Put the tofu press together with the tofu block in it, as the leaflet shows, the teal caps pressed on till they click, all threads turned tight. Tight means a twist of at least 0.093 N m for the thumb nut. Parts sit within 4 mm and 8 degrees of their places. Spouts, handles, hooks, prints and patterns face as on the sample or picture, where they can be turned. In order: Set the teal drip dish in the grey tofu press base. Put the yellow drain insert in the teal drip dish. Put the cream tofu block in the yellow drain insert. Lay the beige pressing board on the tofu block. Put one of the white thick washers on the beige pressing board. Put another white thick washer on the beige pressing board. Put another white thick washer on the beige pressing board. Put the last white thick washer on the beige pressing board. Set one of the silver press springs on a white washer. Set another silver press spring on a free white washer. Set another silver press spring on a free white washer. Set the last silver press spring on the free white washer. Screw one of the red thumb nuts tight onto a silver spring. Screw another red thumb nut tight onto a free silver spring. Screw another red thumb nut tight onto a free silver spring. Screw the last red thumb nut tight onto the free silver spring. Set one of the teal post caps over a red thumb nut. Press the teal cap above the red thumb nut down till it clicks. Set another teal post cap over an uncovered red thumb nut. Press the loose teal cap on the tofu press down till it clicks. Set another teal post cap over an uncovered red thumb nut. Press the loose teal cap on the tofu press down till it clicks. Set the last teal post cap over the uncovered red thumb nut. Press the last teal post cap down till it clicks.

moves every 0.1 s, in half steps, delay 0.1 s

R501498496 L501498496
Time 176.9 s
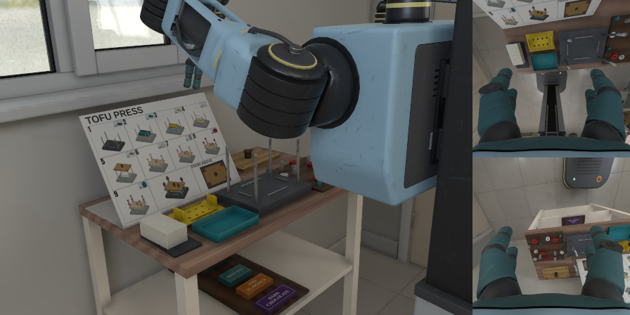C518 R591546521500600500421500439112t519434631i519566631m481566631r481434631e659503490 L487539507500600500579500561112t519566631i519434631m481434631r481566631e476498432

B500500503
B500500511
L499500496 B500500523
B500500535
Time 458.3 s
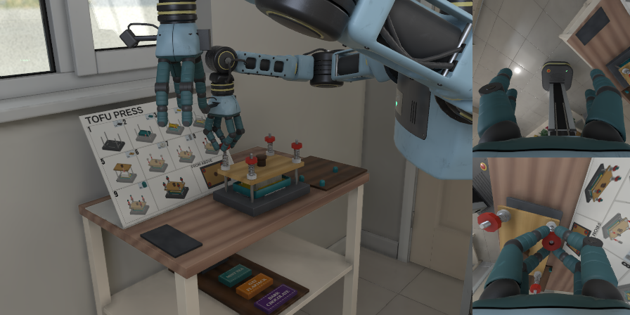C518 R490585528500600500416500555006t519491631i519513631m481509631r481490630e563541552 L478539423500600500511500599112t519566631i519434631m481434631r481566631e519496359

R502518498
Ri500494497r500503499
hold
hold
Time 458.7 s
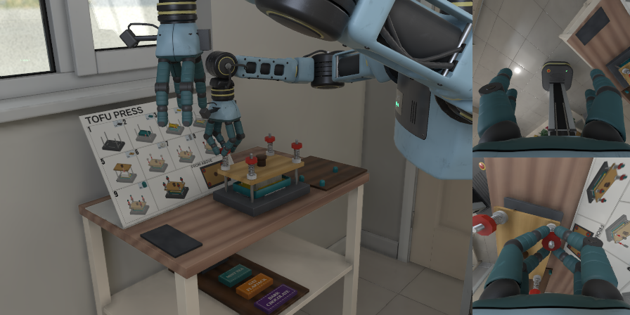C518 R490588528500600500416500555005t519491631i519512631m481509631r481490631e563542551 L478539423500600500511500599112t519566631i519434631m481434631r481566631e519496359

R502500498500542500500
R502500498500586500500
R502500498500622500500
R502500498500634500500
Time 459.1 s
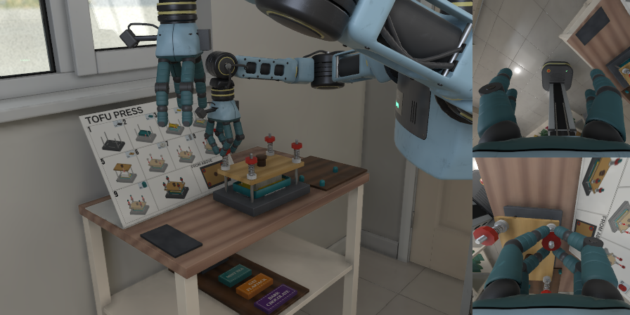C518 R490588528500600500434500575005t519491631i519512630m481509631r481490631e563542551 L478539423500600500511500599112t519566631i519434631m481434631r481566631e519496359

R502500498500638500500
R502500498500638500500
R502500498500640500500
R502500498500640500500
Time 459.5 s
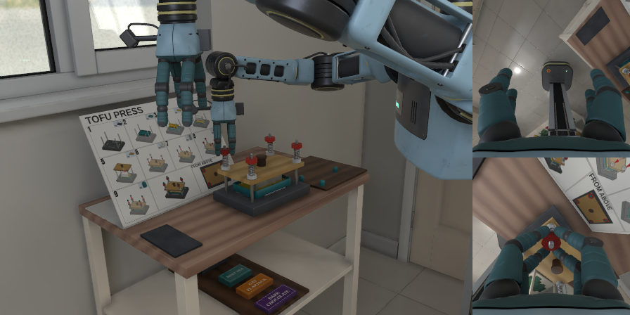C518 R490588528500600500504500600005t519490631i519512630m481509631r481490631e563544551 L478539423500600500511500599112t519566631i519434631m481434631r481566631e519496359

R502500498500640500500
R502500498500640500500i500496499m500497499
R502500500500640500500
R502500500500638500500
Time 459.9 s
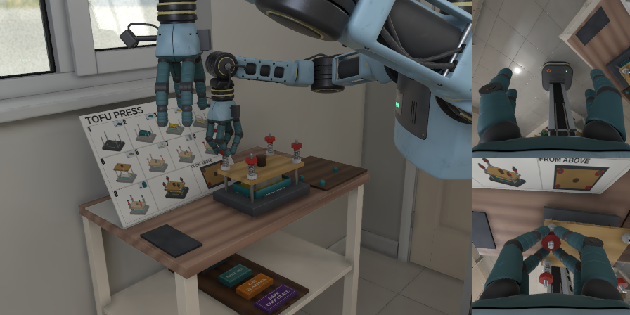C518 R490588528500600500573501568006t519490631i519512630m481509631r481490631e563545551 L478539423500600500511500599112t519566631i519434631m481434631r481566631e519496359

R502500500500638500500
R502500500500640500500
R502500500500640500500
R502500500500640500500
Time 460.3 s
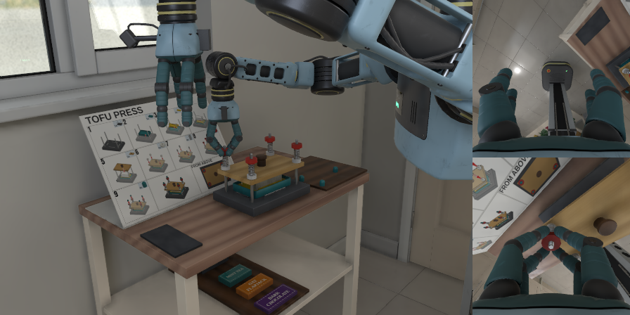C518 R490588528499600500600501498005t519490631i519512630m481509631r481490631e563546550 L478539423500600500511500599112t519566631i519434631m481434631r481566631e519496359

R502502498500640500500
R502502498500640500500
R504500499500640500500
R504500499500638500500
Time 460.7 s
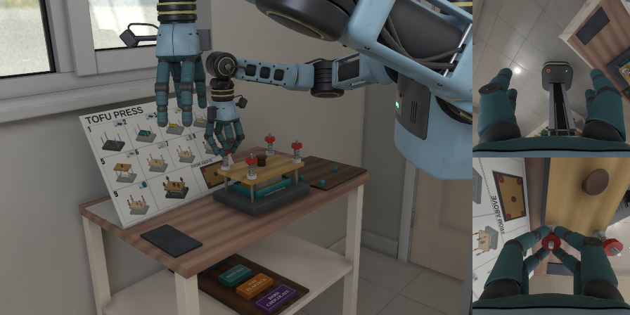C518 R490588528499600500569501428005t519490631i519512630m481509631r481490631e563548550 L478539423500600500511500599112t519566631i519434631m481434631r481566631e519496359

R504500499498638500500
R504500499498638500500
R504500499498640500500
R504502499500640498500
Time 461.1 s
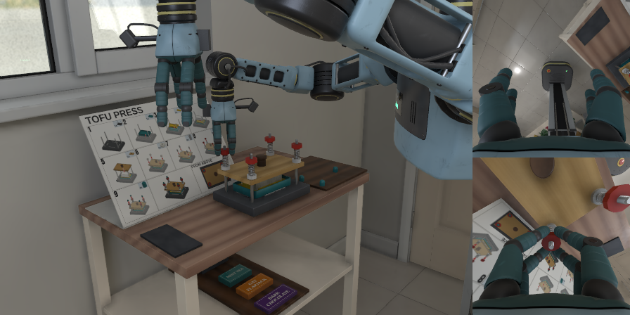C518 R490588528499600500500500400005t519490631i519512630m481509631r481490631e563549549 L478539423500600500511500599112t519566631i519434631m481434631r481566631e519496359

R502500498500640500500
R502500498500632500500t500502499i500497499m500497499r500503499
R504500499500596500500t500501500i500499500m500499500r500501500
R502500498500554500500t500499500i500501500m500501500r500499500
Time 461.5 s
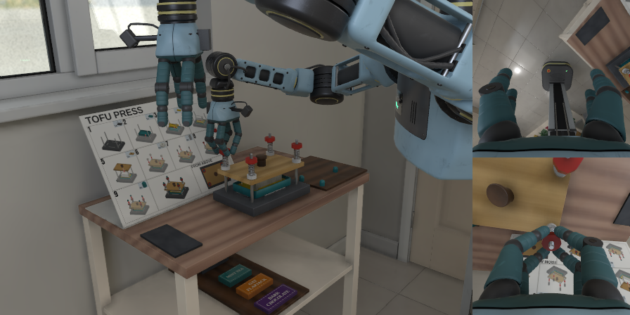C518 R490588528500600500431500428005t519491631i519512631m481509631r481490631e562551548 L478539423500600500511500599112t519566631i519434631m481434631r481566631e519496359

Rt500496500i500503500m500503500r500496500
Rt500494500i500505500m500505500r500494500
Rt500491500i500509500m500509500r500491500
Rt500494500i500506500m500509500r500494500
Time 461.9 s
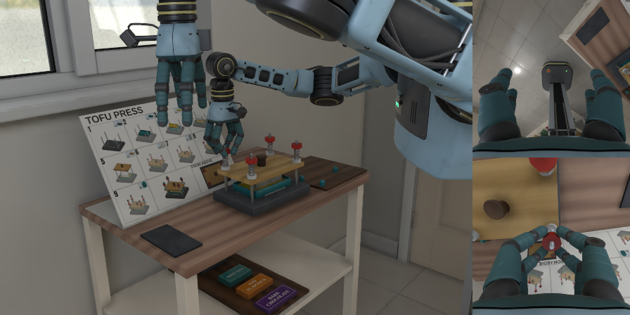C518 R490589528500600500420500439014t519486631i519516631m481513631r481486631e562552548 L478539423500600500511500599112t519566631i519434631m481434631r481566631e519496359

Ri500501500m500505500
R503498496500492500500m500501500
R502498498500456500500
R502498498500412500500
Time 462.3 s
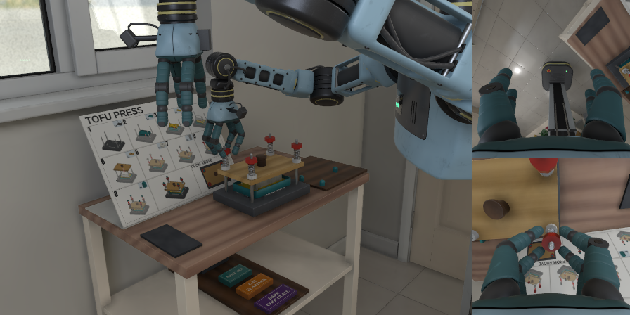C518 R490589528500600500422500437022t519481631i519519631m481519631r481481631e562552547 L478539423500600500511500599112t519566631i519434631m481434631r481566631e519496359

R502498498500378500500
R502498498500362500500
R502498498500356500500
R502500498500354500500
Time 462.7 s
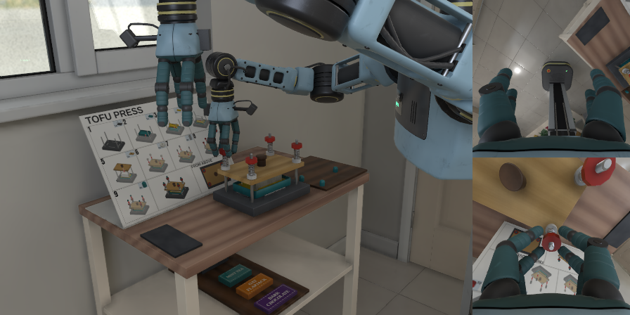C518 R490589528500600500475500403021t519481631i519518631m481519631r481481631e562550548 L478539423500600500511500599112t519566631i519434631m481434631r481566631e519496359

R502498498500354500500
R502498498500354500500
R502498498500354500500
R502498498500354500500
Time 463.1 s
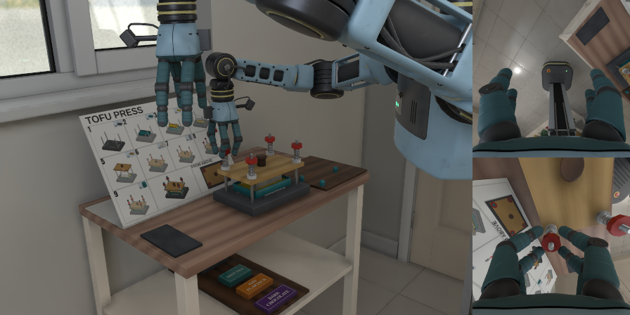C518 R490589528500600500554500416021t519481631i519518631m481519631r481481631e563548549 L478539423500600500511500599112t519566631i519434631m481434631r481566631e519496359

R502498498500354500500
R502498498500354502500
R502498498500354502500
R502498498500354502500
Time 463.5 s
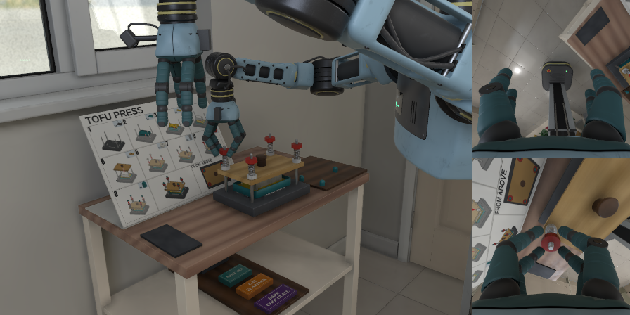C518 R490589528500600500598500481021t519481631i519518631m481519631r481481631e563546550 L478539423500600500511500599112t519566631i519434631m481434631r481566631e519496359

R502498498502354500500
R502498498502354500500
R502500498500354500500
R502498498500354500500
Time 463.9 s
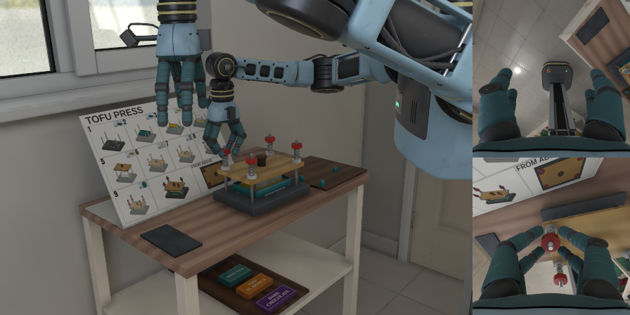C518 R490589528500600500581500559021t519481631i519518631m481519631r481481631e563545551 L478539423500600500511500599112t519566631i519434631m481434631r481566631e519496359

R502498498500354500500
R502498498500354500500
R502498498500354500500
R502498498500354500500
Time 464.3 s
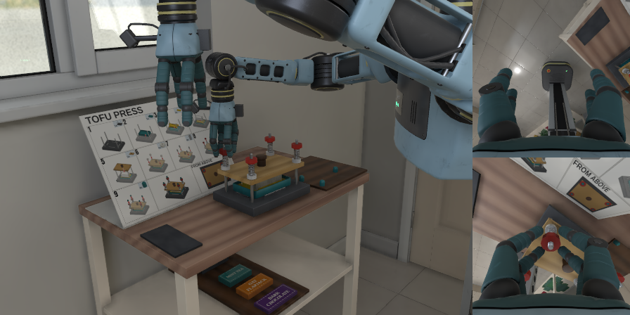C518 R490589528500600500513500599021t519481631i519518631m481519631r481481631e563543551 L478539423500600500511500599112t519566631i519434631m481434631r481566631e519496359

R502498498500354500500
R502498498500354500500
R502498498500354500500
R500498498500354500500
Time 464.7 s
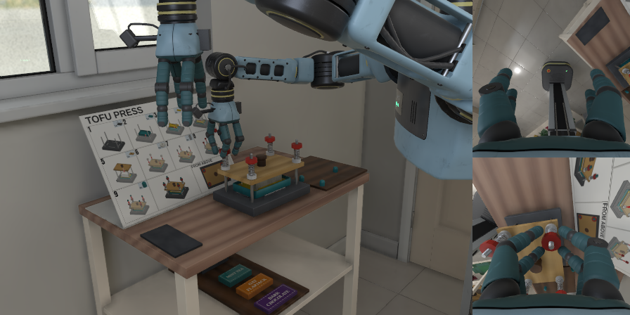C518 R490589528500600500437500578021t519481631i519518631m481519631r481481631e563542551 L478539423500600500511500599112t519566631i519434631m481434631r481566631e519496359

R500498498500354500500
R502498498500360500500t500505500i500496500m500495500r500504500
R502498498500388500500
R503498496500422500500t500505500i500496500m500495500r500504500
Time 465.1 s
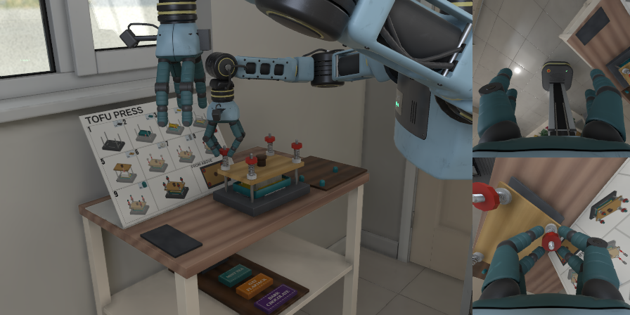C518 R490589528500600500400500509017t519483631i519517631m481517631r481483631e563541552 L478539423500600500511500599112t519566631i519434631m481434631r481566631e519496359

R503498496500458500500t500505500i500496500m500495500r500504500
Rt500505500i500496500m500495500r500504500
Rt500505500i500496500m500495500r500504500
Rt500505500i500496500m500494500r500504500
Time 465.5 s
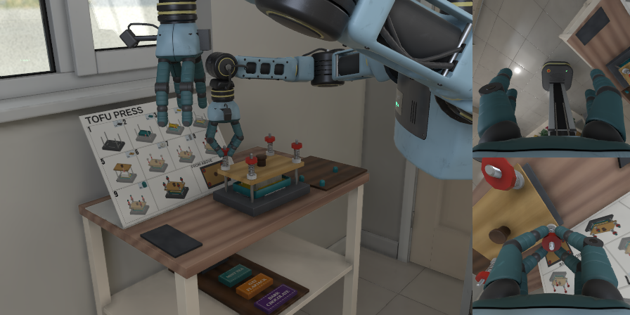C518 R490589528500600500401500484007t519490631i519513631m481512631r481487631e563541552 L478539423500600500511500599112t519566631i519434631m481434631r481566631e519496359

Rt500505500i500495500m500494499r500504500
Rt499505500i500495500m500493499r500505500
R502500498500524500500i500494500r500505500
R502500498500566500500i500494499r500505500
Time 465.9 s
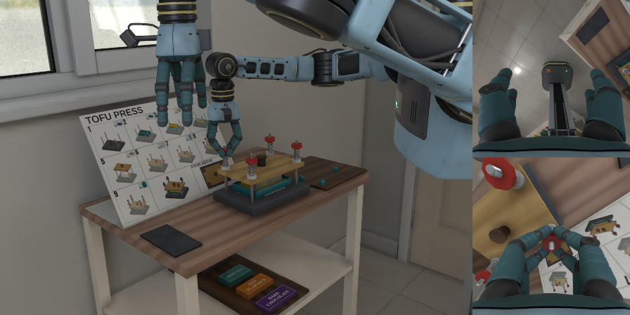C518 R490588528500600500401500484001t519493632i519510632m481509632r481490631e563541552 L478539423500600500511500599112t519566631i519434631m481434631r481566631e519496359

R502500498500604500500t500504498i500495498m500494497r500504498
R502500498500628500500t500506497i500493497m500490496r500507497
R502500498500638500500
R502500498500642500500
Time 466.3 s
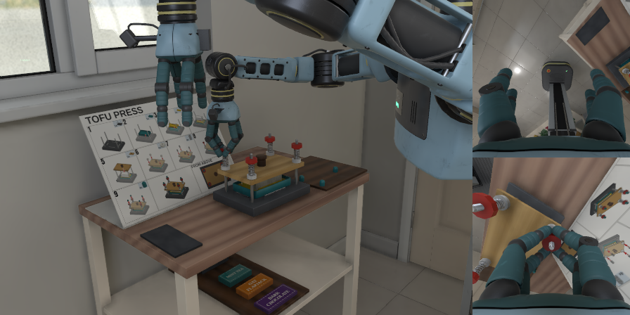C518 R490589528500600500407500538000t519494632i519509632m481509632r481491631e563542552 L478539423500600500511500599112t519566631i519434631m481434631r481566631e519496359

R502500498500642500500i500493497
R502500498500642500500
R502500498500642500500
R502500498500642500500
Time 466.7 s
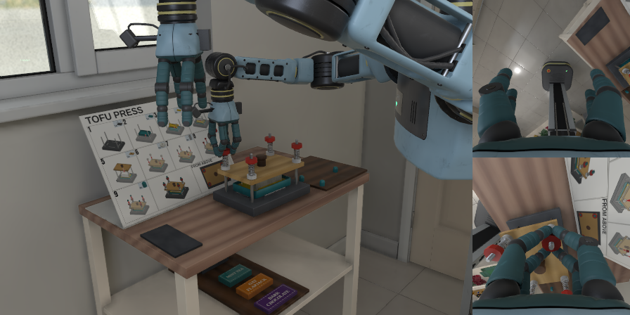C518 R490589528500600500461500592000t519494632i519509632m481508632r481492631e563543551 L478539423500600500511500599112t519566631i519434631m481434631r481566631e519496359

R502500498500642500500
R502500498500642500500
R502500498500642500500
R502500498502642500500
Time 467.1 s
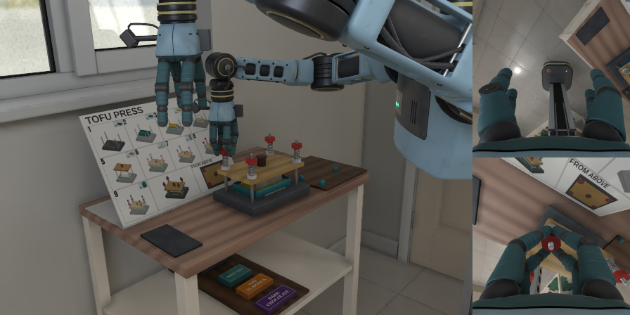C518 R490589528500600500539500592000t519494632i519509632m481508632r481492631e563544551 L478539423500600500511500599112t519566631i519434631m481434631r481566631e519496359

R502500498502642500500
R502500498500640500500
R502500498500642500500
R502500498500642500500
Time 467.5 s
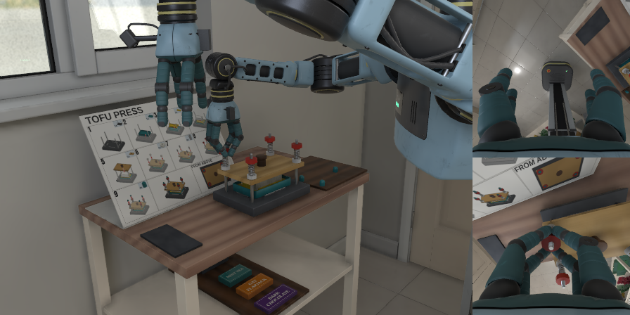C518 R490589528500600500593500538000t519494632i519509632m481508632r481492631e563545551 L478539423500600500511500599112t519566631i519434631m481434631r481566631e519496359

R502500498500642500500
R502500498500642500500
R502500498500642500500
R502500498500642500500
